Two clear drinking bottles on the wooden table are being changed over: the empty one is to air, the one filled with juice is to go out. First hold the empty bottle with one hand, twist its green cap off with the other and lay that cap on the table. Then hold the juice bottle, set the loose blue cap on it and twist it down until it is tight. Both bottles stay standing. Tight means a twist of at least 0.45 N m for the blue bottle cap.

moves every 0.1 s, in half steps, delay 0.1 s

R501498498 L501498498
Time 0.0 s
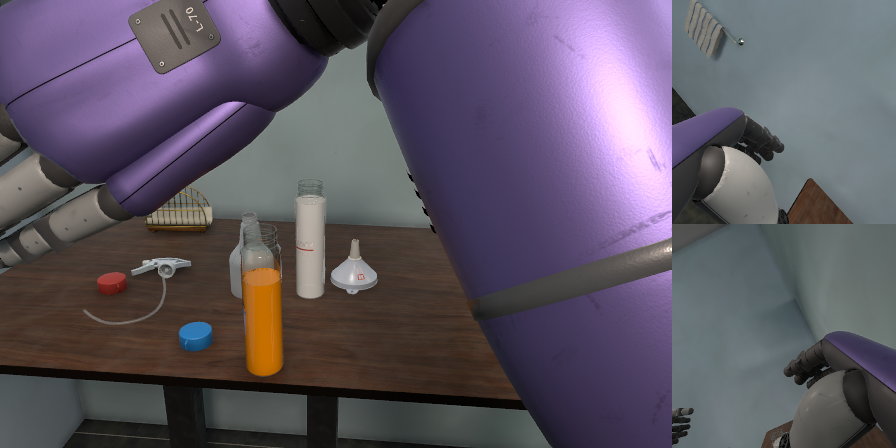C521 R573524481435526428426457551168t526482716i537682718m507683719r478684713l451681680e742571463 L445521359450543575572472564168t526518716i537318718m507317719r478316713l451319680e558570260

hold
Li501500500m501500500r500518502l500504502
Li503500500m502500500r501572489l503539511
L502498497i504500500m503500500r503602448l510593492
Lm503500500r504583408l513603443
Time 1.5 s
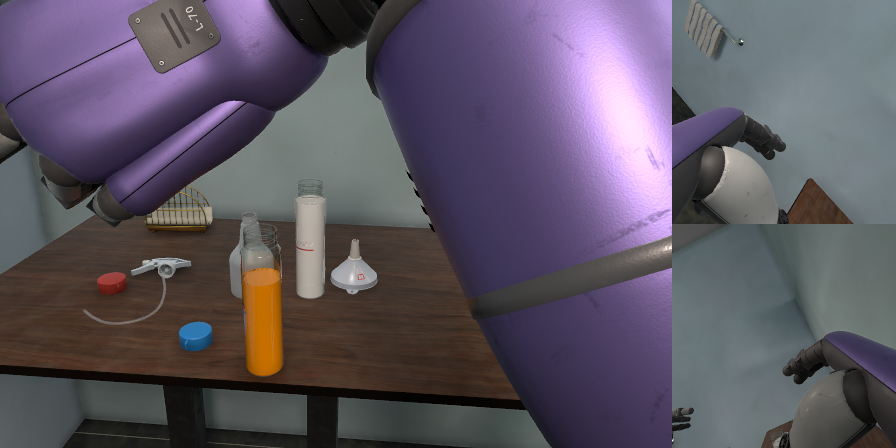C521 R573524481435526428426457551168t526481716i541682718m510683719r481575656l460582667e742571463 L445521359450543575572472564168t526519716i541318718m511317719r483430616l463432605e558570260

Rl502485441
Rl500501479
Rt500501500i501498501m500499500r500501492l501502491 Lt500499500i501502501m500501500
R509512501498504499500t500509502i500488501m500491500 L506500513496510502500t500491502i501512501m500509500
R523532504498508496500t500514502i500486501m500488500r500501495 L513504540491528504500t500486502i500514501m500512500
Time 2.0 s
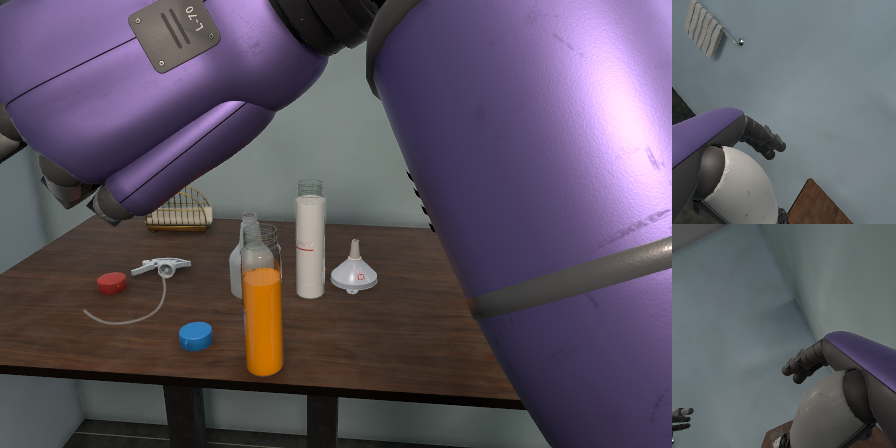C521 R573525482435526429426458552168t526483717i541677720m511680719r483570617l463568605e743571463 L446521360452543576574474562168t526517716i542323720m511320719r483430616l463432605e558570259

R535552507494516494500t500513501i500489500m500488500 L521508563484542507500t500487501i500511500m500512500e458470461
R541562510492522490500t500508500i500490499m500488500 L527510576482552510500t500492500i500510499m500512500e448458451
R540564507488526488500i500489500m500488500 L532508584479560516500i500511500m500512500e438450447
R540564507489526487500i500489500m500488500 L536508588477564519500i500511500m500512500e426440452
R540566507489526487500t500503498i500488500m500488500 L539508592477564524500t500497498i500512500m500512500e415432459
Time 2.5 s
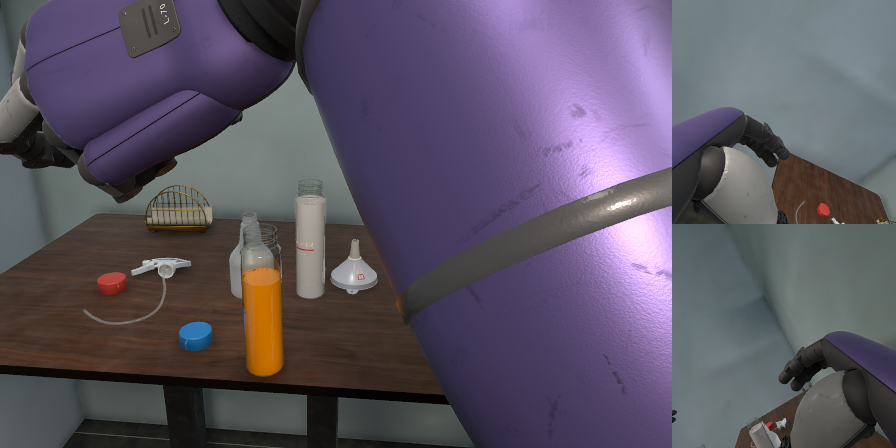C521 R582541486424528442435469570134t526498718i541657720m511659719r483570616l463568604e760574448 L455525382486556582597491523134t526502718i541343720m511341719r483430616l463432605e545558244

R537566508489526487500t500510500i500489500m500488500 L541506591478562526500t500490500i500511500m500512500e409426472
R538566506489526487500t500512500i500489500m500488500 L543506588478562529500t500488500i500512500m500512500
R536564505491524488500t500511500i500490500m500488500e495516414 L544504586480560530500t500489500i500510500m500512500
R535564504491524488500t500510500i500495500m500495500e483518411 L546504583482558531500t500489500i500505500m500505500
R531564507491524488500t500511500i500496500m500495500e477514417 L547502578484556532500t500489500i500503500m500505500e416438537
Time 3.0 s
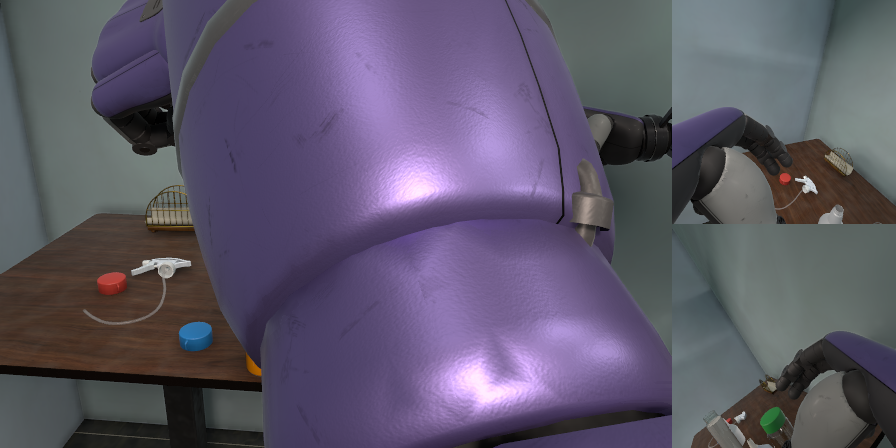C521 R592558490414532460453483587101t526513718i541640719m511641719r483570616l463568604e767578421 L467529407514575565592514464101t527487718i541360719m511359719r483430616l463432605e519535238

R529564506489524487500t500511500e486506436 L547502574486554531500t500489500e441482572
R526566504489524487500t500501500m500498500e492502451 L549502575487554534500t500499500i500502500m500502500e468530611
R513568501490524485500t500511499i500493499m500493498r500501496l500501497e479504453 L555504581487556534500t500489499i500507499m500507499r500499497l501499497e484558641
R493566496492524486500t500504500i501500500m500499500r500500499l500500501e454510452 L558502583489558535500t500499500i500501500m500501500r499500500l501500500e493562658
R476554493493520489500t500511500i500497500m500496500r500500498l500500499e441512463 L564502581489558535500t500488499i500504500m500504499r500500498l500500498e489542653
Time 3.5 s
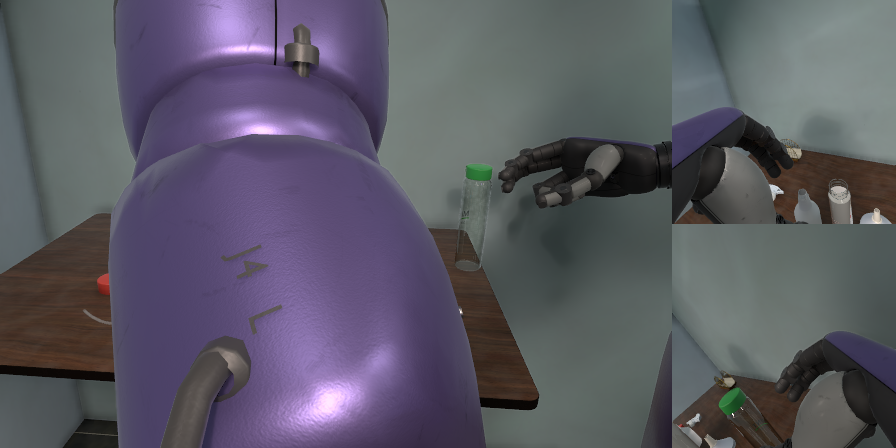C521 R596576492411539477473496596081t527527717i541634719m511635718r483570614l463569603e765578400 L480532426518590540553525419082t527473717i541366719m511365719r483430614l463431603e507536264

R468540488495514493500t500498500i500504500m500503501r500500502l500499502e445512487 L567504579488558537500t500501500i500496500m500496500r500500502l500500501e474506635
R473522491498508496500e458510508 L567502579489558535500i500497500e466478621
R485510494499502497500t500496500i500503500 L569504575490560533500e468470618
L570504571490560533500e476468620
L573504569491562532500e482468622
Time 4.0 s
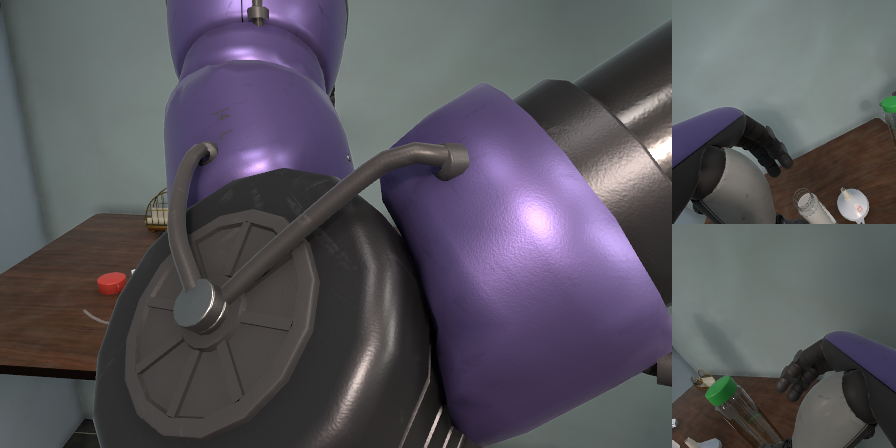C521 R591582491411542482481500598086t526526718i541638719m511638719r483570616l462568605e759579396 L496536445504598517492517402086t526474717i541362719m511362719r483430616l463432604e498529295

L576504568492562530500e491468627
L580506565491564527500
L581506564491564523500
L583506560491566520500
L585506557489566519500
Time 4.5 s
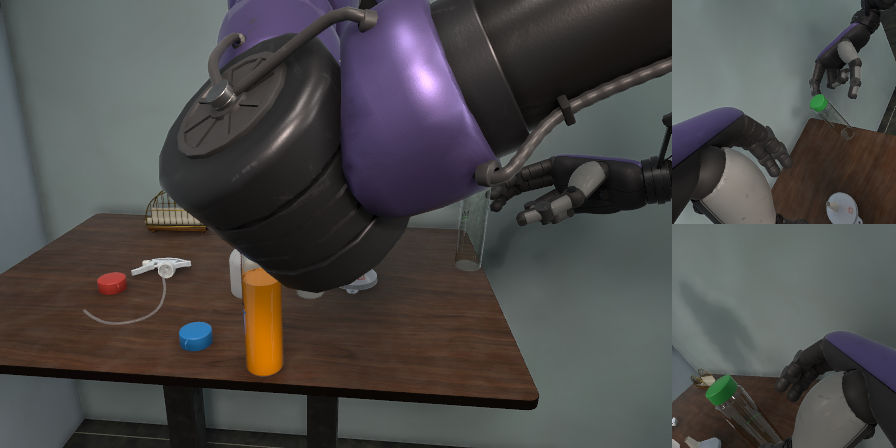C521 R591582491411542482480500598086t526526718i541638719m511638719r483570616l462568605e759579396 L515539462486599507435496424086t526474717i541362719m511361719r483430616l463432604e496517328

L588504556490566517500
L590504553490568513500
L592504549489568507500
L596504547487568502500e557444628
L601504545488566497500e552418621
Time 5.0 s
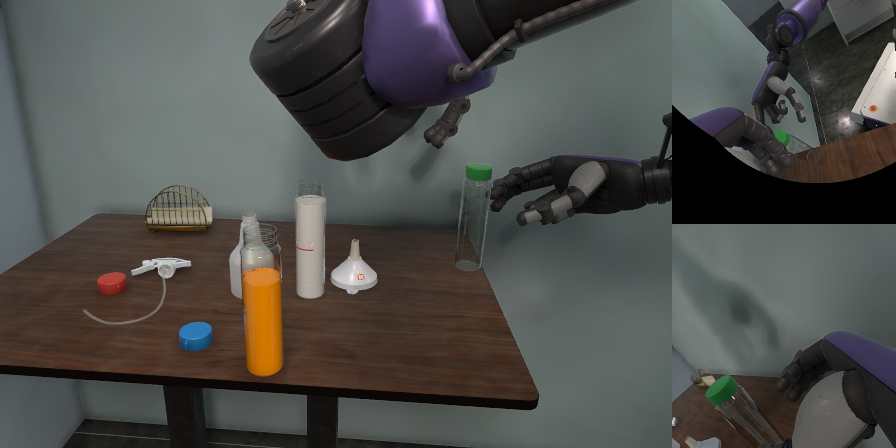C521 R591582491411542482480500598086t526526718i541638719m511638719r483570616l462568605e759579396 L538541476481598506403482482086t526474717i541362719m511361719r483430616l463432604e506504362

L601502541489564496500e550400613
L595498535489558491500e559400604
L588498528492550486500e565414594
L575498523493542484500e568430577
L565498515496534484500e567448567
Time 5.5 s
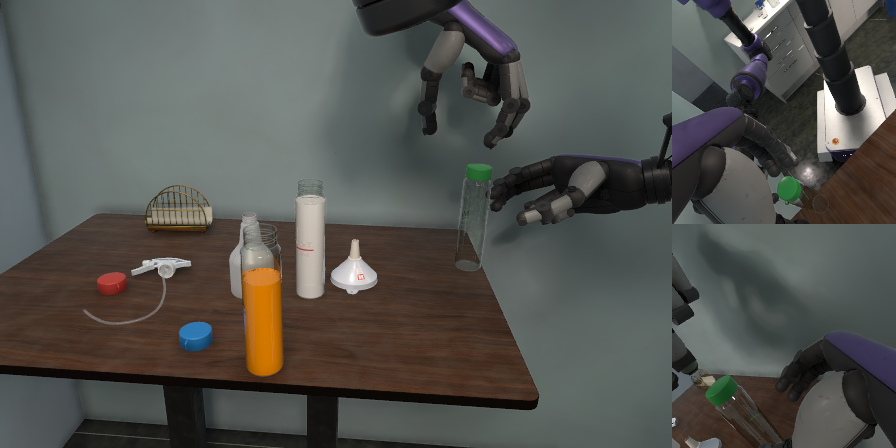C521 R591582491411542482480500598086t526526718i541638719m511638719r483570616l462568605e759579396 L562542485492600501407492537086t526474717i541362719m511361719r483430616l463432604e521479388

L558498511497526485500e565464559
L544498507499518490500e555476544
L522498501500508496500e538490527
hold
hold
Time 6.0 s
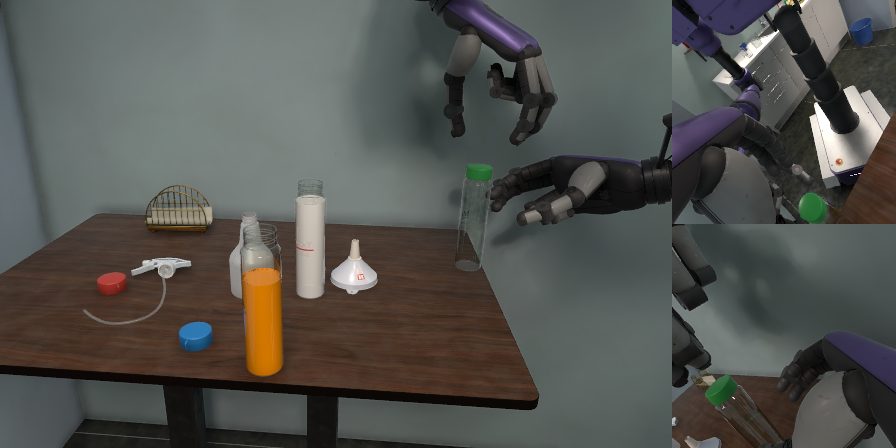C521 R591582491411542482480500598086t526526718i541638719m511638719r483570616l462568605e759579396 L572542487500600499414500551086t526474717i541362719m511361719r483430616l463432604e529473395

hold
hold
R503498499
R504498498 L504498498
hold
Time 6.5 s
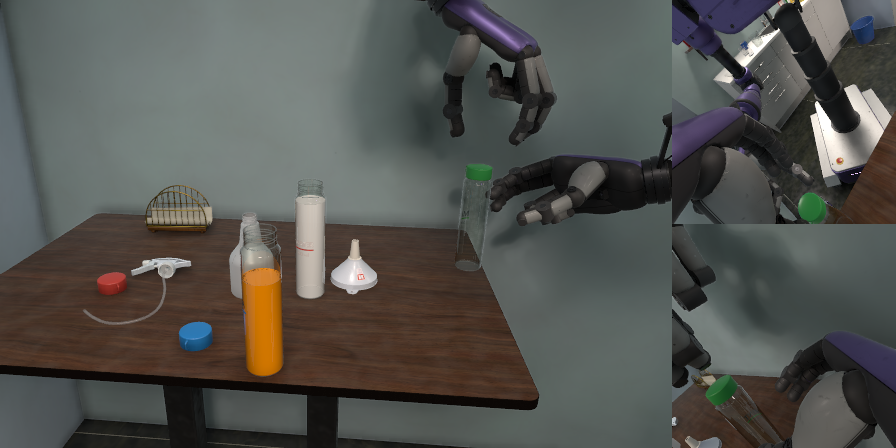C521 R591582491411542482480500598086t526526718i541638719m511638719r483570616l462568605e759579396 L572542487500600500413500550086t526474717i541362719m511361719r483430616l463432604e528474394

hold
L502498497
R501498498
R499498497t500504500i500497500m500497500 L502500497t500496500i500503500m500503500
R477502496t500506500i500495500m500495500e475510534 L499520497500496500500t500495500i500505500m500504500e515496511
R453508493e468512555 L494544499500492500500t500495500i500505500m500504500e509490508
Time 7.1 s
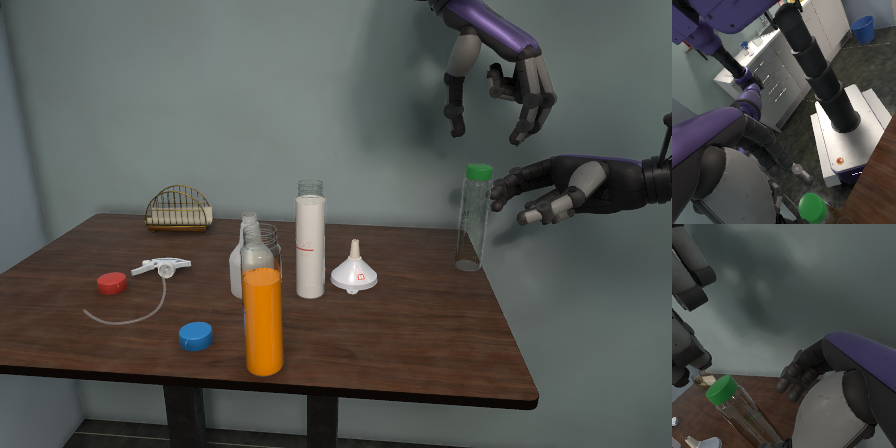C521 R589583491411542482480500598080t526529718i541636719m511635719r483570616l462568605e759579398 L572544487500600500413500549081t527471717i541365719m511364719r483430616l463432604e527473394

R440510492t500504500i500495500m500495500e463512567 L488556500500490500500t500496500i500505500m500504500e508496507
R442510489t500504500i500495500m500495500e464510565 L488552500501490498500t500497500i500505500m500504500e510512506
R452506488i500495500m500495500e467508560 L495544497501490498500t500497500i500505500m500504500
R459504490t500504500i500496500m500495500e470506552 L499538497503492499500t500497500i500505500m500504500
R472504493t500504500i500496500m500495500e474504545 L501528498502494501500t500497500i500505500m500504500
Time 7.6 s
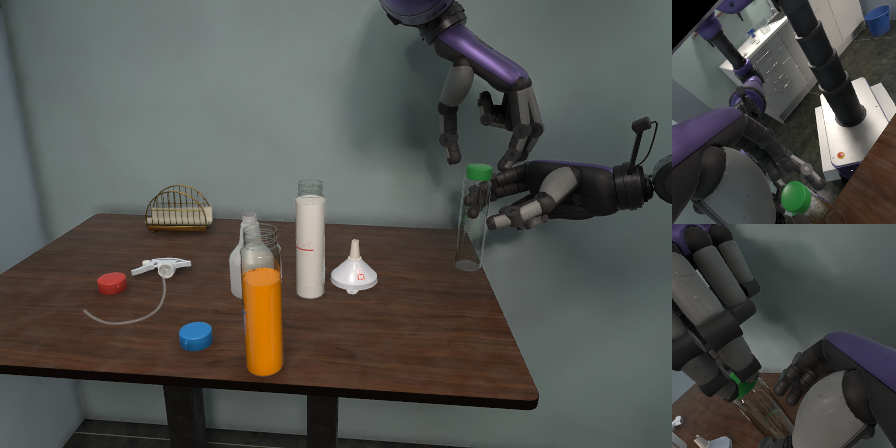C521 R575585488411542482480500598067t527535718i541628719m511627719r483570616l462568605e753581409 L570558487500600499409500541068t527466717i541373719m511370719r483430616l463432604e525475392

R481502496t500504500i500496500m500495500e478504538 L502518497t499496500i500505500m500504500
R493502496t500504500i500496500m500495500e485502530 L503508495i500505500m500504501
Rt499504500i500496500m500495500e486502524 Lt500496500i500505500m500504501
R501498498t499504500i500496500m500495500 Lt500496500i500505500m500504500
Rt500505500i500496500m500495500 L501498498t500496500i500505500m500505500
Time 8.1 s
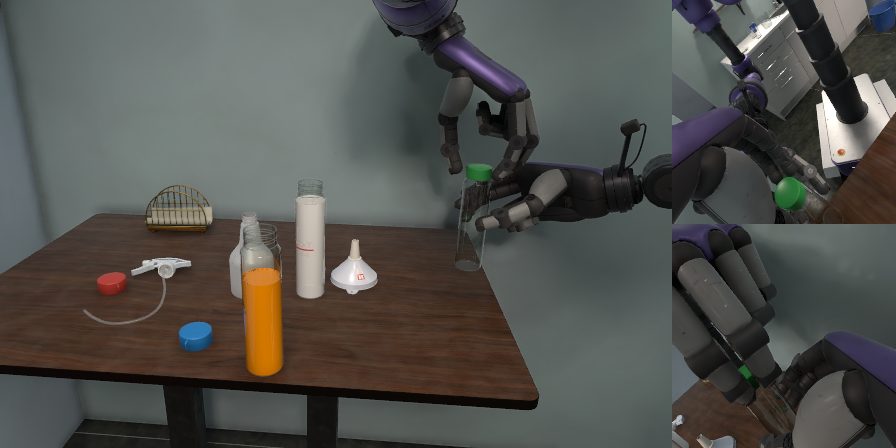C521 R572586488411542482480500598053t526541718i541621719m511619719r483570616l462568605e752581412 L570560487500600500408500540056t526461718i541381719m511377719r483430616l463432604e524476391

Rt500505500i500496500m501500500 Lt500496500i500505500m500505500
Rt500500499i500496500 Lt500496500i500505500m500505500
Ri500496500 Lt500496500i500505500m500505500
Rt501513498i500496499m499493498r500500498l501501498 Lt500496500i500499500m501505500
Rt502528494i499490497m499487496r500500495l501501495 Lt500501500i500499500m501505500
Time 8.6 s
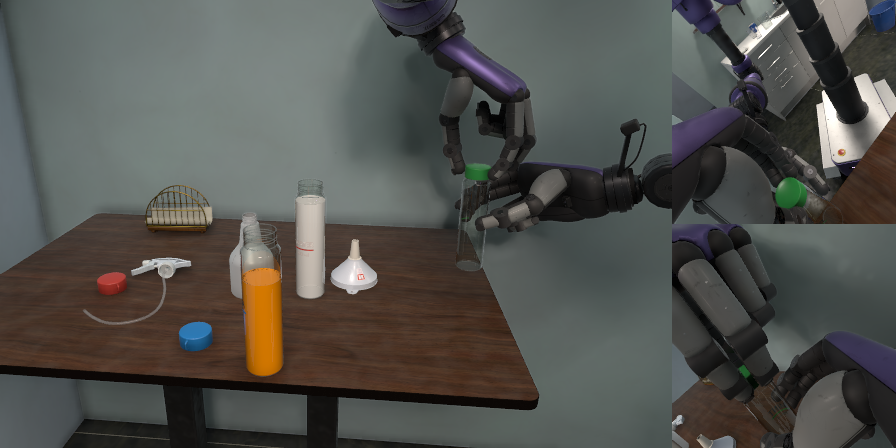C521 R572586488411542482480500598049t526542717i541617719m511618719r483570615l463568604e752581412 L570560487500600500408500540044t527456718i542386720m511385719r483430616l463432604e525476391

Rt503539489i498484495m499482493r500500495 Lt500501500m500505500
Rr500500495l501501496 Lt501488498i499507499m499505498r500500498l500500499
Rt503536490m499482494r500500495l501501496 Lt502472494i498513497m499510496r500500495l501499496
Rr500501495l501501496 Lt503461489i498518495m499515493r500500495l501499495
Rr500501495l501501496 Lr500500495l501499496
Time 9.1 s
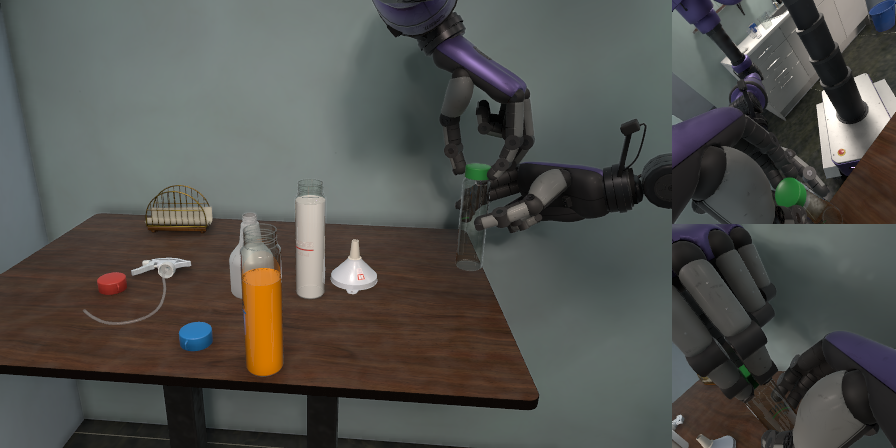C521 R572586488411542482480500598046t526545717i542617719m511618719r483570607l463570596e752581412 L570560487500600500408500540039t526453718i541388719m510387719r483430611l463431600e525476391

Rr499501495l500501496 L502498497500496500500t504463489i497519494m500518493r500500495l501499496
L502496497500476500500r500499495l501499496
Rr499501496l500501496 L501496498500450500500r500499495l501499496
L499496497503430499500r499499495l500499496e432520437
Ri498483496r500502497l500501497 L498496499504420498500r499499495l500499496
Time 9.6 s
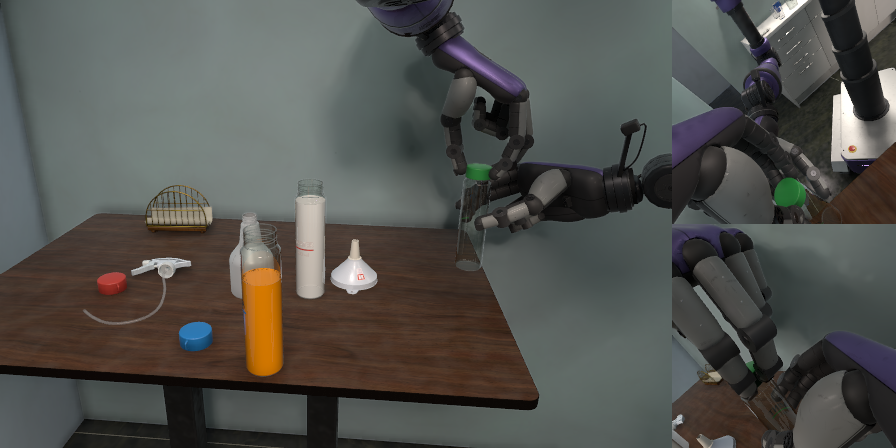C521 R572586488411542482480500598046t526546717i542617719m511618719r483571600l462572591e752581413 L570561487498600499401498510039t523453717i542389719m511387719r483429604l463429594e515478383

L498494499505420496500e426516417
Rr500503498l500501499 L498494496506426494500t507463489r500498497l500499497
L498494496506432494500e447488436
L499496497505436496500r499498498l500499498
L501496498504444498500t506463489r499498498e472476465
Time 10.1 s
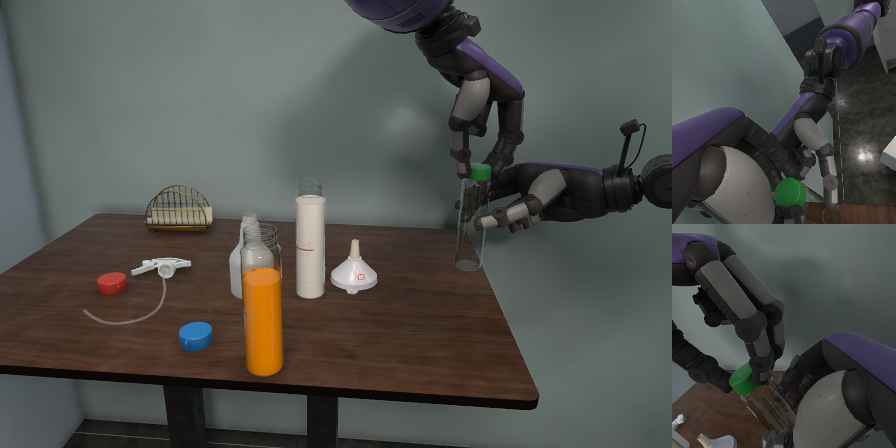C521 R572586488411542482480500598046t526546717i542617719m511618719r483574598l461573589e752581412 L570560488498600498417498445039t525453718i542388719m511387719r483427599l462427589e497472363

L502496497504452498500
L499496497504456498500
L502496497503456499500e491476488
L501496498503456499500e497456498
L504496498502458501500
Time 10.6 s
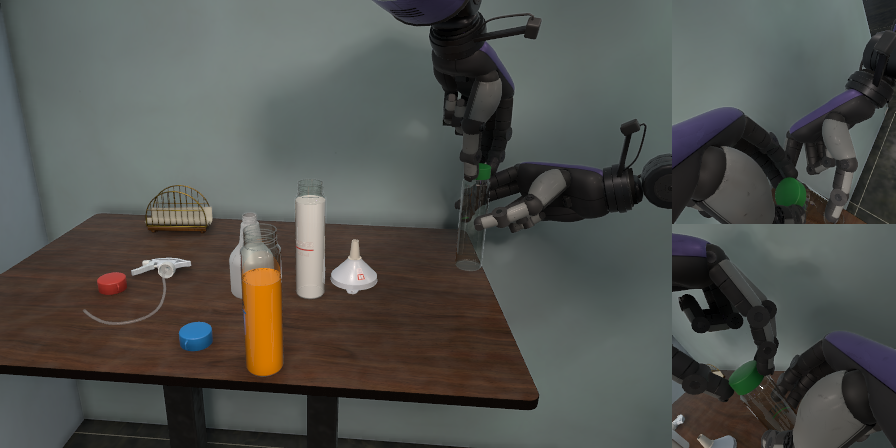C521 R572586488411542482480500598046t526545717i542617719m511618719r483574598l461573589e752581412 L570560488500600499449500414039t526453718i542388719m511387719r482426598l461427589e493460357

L502496497502460501500
L502498497502460501500e506498510
L504496498502458501500
L505498499499454502500
L505498499499450502500
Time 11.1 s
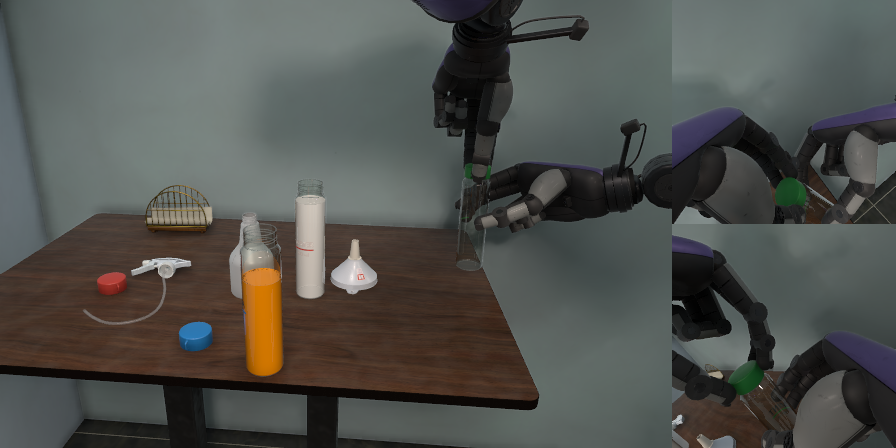C521 R572586488411542482480500598046t526545717i542617719m511618719r483574598l461573589e752582412 L570560488501600500489500401039t526453718i542388719m511387719r482426598l461427589e493458358

L504498498499446502500e524514537
L503496499500442504500t507463489r500498499
L503496499498432503500
L505498499498422503500e560522579
L504498500497414505500
